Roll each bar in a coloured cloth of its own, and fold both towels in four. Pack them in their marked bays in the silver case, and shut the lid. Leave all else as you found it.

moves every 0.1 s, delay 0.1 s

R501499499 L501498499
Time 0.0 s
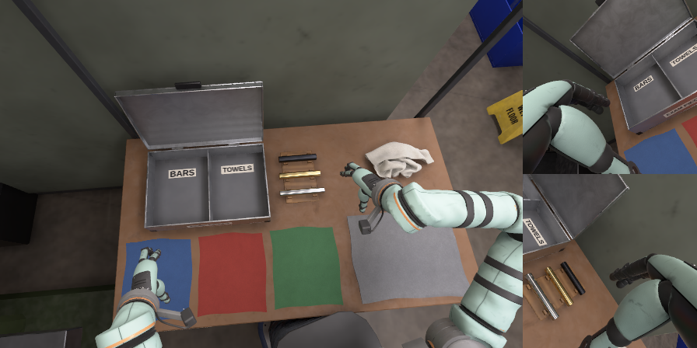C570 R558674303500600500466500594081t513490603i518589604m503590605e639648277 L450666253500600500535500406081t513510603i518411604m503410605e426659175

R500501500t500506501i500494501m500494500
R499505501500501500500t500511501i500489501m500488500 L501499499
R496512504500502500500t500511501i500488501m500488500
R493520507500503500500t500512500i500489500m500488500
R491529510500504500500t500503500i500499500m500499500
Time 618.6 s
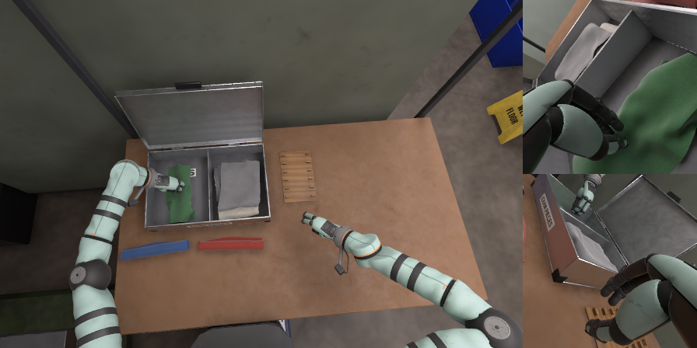C570 R540732292474594522428466561028t513519604i518560605m503559605e614660226 L428748325499600505400500491004t513469604i517452605m503452605e397697251

L502506498
L505504499
L508502499
L510500499
L512499499
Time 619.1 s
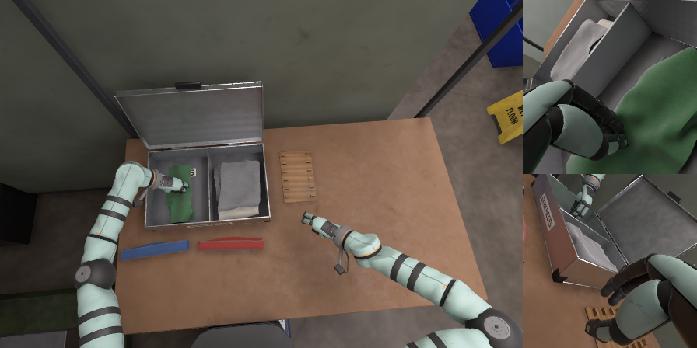C570 R540732292474594522428466561028t513519604i518560605m503559605e614660226 L431751325499600505400500491003t513469604i517453605m503453605e399698252

L513499500
L513499500
L513499499500500498500
L512499499500500497500
L511499500500500497500
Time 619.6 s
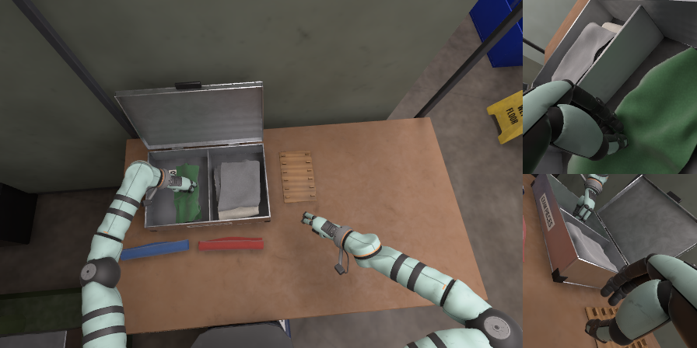C570 R540732292474594522428466561028t513519604i518560605m503559605e614660226 L438751326501600505400501491003t513469604i517453605m503453605e402699253

L512499500501500497500m501498501
L511499499501500497500
L508499499i501499500
L506499499500500498500i501498500m500498501
L504498499i501498501
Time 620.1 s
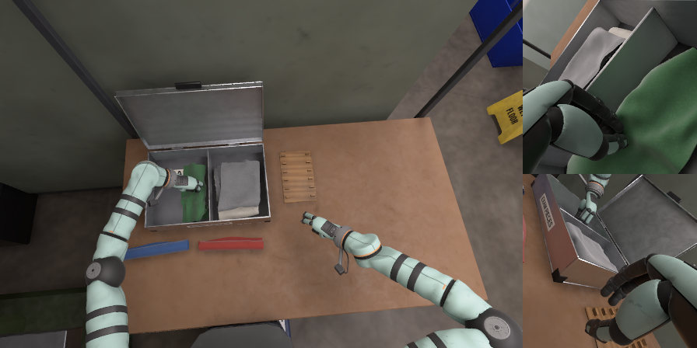C570 R540732292474594522428466561028t513519604i518560605m503559605e614660226 L444751327505600506401506491003t513469604i518453605m504453605e404700254

Lm499497501
L500499498m499498501
hold
hold
Li500499500
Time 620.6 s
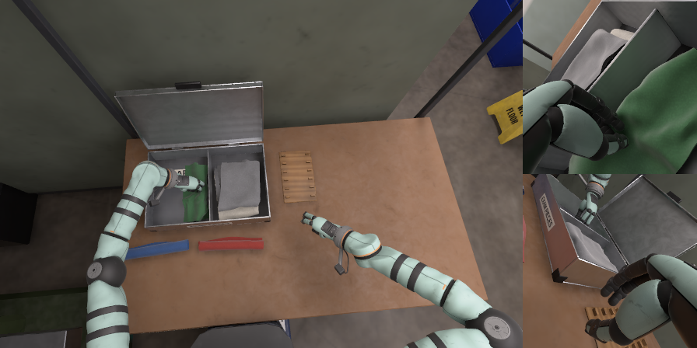C570 R540732292474594522428466561028t513519604i518560605m503559605e614660226 L445751327506600506401507491004t513469604i518452606m503452605e405700254

Li499499500
L500497499
L499494498
L498489498
L497485497i500501500m500501499
L496483495
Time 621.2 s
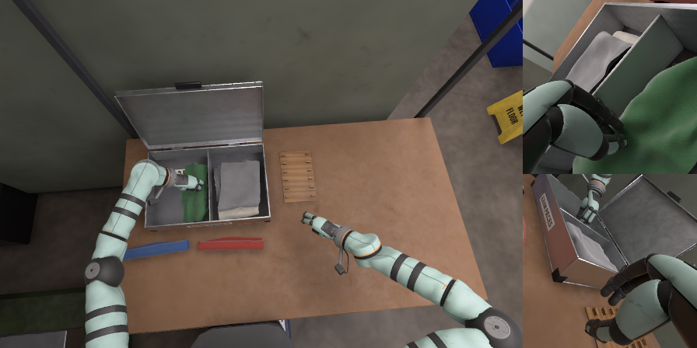C570 R541732292474594522428466561028t513519604i518560605m503559605e614660226 L445749327506600506401507491005t513469604i517451606m503451606e404699254

L495481492e488490497
L494481490
L493481489
L494483490
L495486492
